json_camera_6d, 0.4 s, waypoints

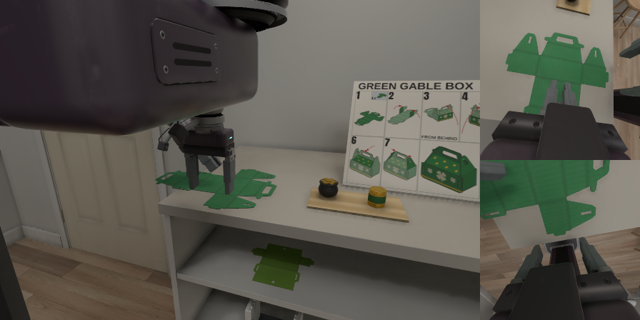R -63 54 590, 2 95 30, 94 9 -34, 75. L -71 14 737, 62 79 1, -35 28 -89, 14. Base. Camera 290, -2 -95 -30
{"right": {"position": [-0.063, 0.054, 0.590], "rotation": [0.353, -0.286, 0.891, 0.936, 0.091, -0.341], "gripper": 0.075}, "left": {"position": [-0.071, 0.014, 0.737], "rotation": [0.704, -0.547, -0.453, -0.354, 0.283, -0.892], "gripper": 0.014}, "base": [0.000, 0.000, 0.000]}

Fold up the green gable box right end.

{"right": {"position": [-0.064, 0.092, 0.599], "rotation": [0.353, -0.286, 0.891, 0.936, 0.091, -0.341], "gripper": 0.043}, "left": {"position": [-0.069, 0.044, 0.746], "rotation": [0.704, -0.547, -0.453, -0.354, 0.283, -0.892], "gripper": 0.014}, "base": [0.000, 0.000, 0.000]}
